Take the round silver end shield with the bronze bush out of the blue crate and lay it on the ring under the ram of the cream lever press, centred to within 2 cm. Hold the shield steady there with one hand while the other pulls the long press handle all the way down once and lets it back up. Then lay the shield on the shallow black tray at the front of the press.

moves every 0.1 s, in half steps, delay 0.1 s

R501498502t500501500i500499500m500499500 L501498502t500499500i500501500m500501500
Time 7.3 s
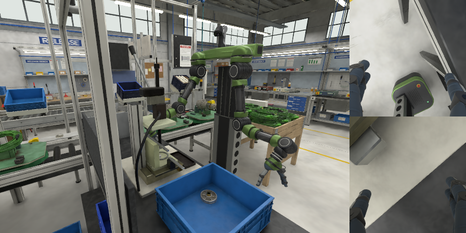C516 R450656576495599487400496504126t500425646i512574647m488574647e510582623 L637657454500599489400500500126t500575645i512426647m488426647e623595541

R492486494496504501500t500503501i500498501m500498501 L491486502497504500500t500497501i500502501m500502501
R480466480488508502500t500511504i500492503m500492503 L474468501493512501500t500491503i500507502m500507502
R464438467480514504500t500503501i500499501m500499501 L452444502486520502500t500497501i500502501m500502501
R452414457474520506500t500512504i500490503m500490503 L433424499481528503500t500488504i500510503m500510503
R448396452468524506500t500498497i500501498m500501498 L419412498479532503500t500501498i500501499m500501499
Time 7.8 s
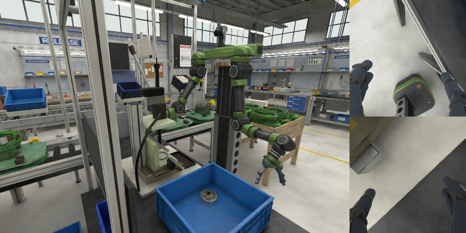C516 R445649571492598480401495511119t500432648i512569649m488569649e509581623 L631650453498599483400500508120t500568648i512431648m488431648e622596543

R447382453465524506500t500498497i500499498m500499498 L410406496479536503500t500501497i500501498m500501498
R452372457464524504500t500496496 L401406492480536504500t500503497i500499498m500499498
R456364461464524504500t500501499i500499499m500499499 L396410492481538506500t500499499
R463360466464522504500t500504499i500497499m500497499 L392416490482536507500t500489503i500508502m500508502
R468358472463520503500t500505500i500496499m500496499 L387422488484536506500t500496500i500503500m500503500
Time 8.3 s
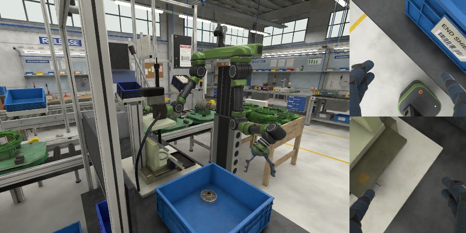C516 R435624562484590460404496528115t500433646i512566647m488566647e506580624 L612632451491595471405501532114t500566646i512434647m488434647e619596545

R473356478464520501500t500505500i500496500m500496500 L382430485487536506500t500497499i500503499m500503499
R477354483464518501500t500506500i500495500m500495500 L377440482488536505500t500500498i500501498m500501498
R481352487464518501500t500505500i500495500m500495500 L373454477490534506500t500499499i500502499m500502499
R485352489464516501500t500505500i500495500m500495500 L369470475491534505500t500491501i500506501m500506501
R489350491466514500500t500505500i500495500m500495500 L369490473494532505500t500484502i500512502m500512502
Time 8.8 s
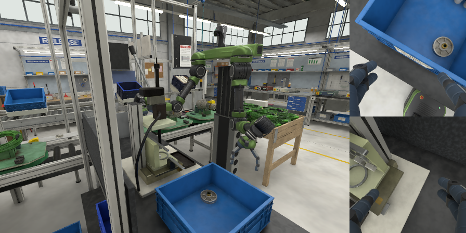C516 R430595557477578442409503541100t500441645i512559647m488559647e504579626 L587621447480592467416501554103t500560646i512440647m488440647e617595538

R493350495467512499500t500505500i500495500m500495500 L369510473495532504500t500501500i500501500m500501500
R497350497466510497500t500505500i500495500m500495500 L373534472497532503500i500497499m500497499
R500352500466508497500t500505500i500495500m500495500 L382554472498530501500
R503356500469508498500t500505500i500495500m500495500 L395568476500528500500
R504364502472506498500t500502500i500499500m500499500 L413576482500526500500
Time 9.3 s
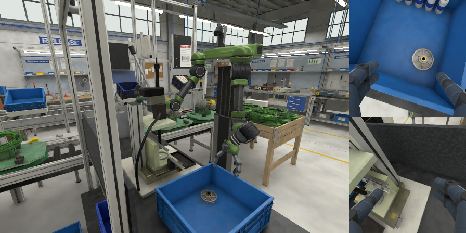C516 R429566556473564428412513546086t500449645i512552646m488552646e499576628 L562628441473591470429502570103t500561646i512441647m488441647e611593528

R507382502476504497500t500512500i500491500m500491500 L433576489502522499500
R507402502480502498500t500504500i500496500m500496500 L451568492502518499500
R505432503486502499500t500503500i500498500m500498500 L469550495502512499500
R503460503492500499500t500498500i500499500m500499500 L483528499500508500500
R503482503
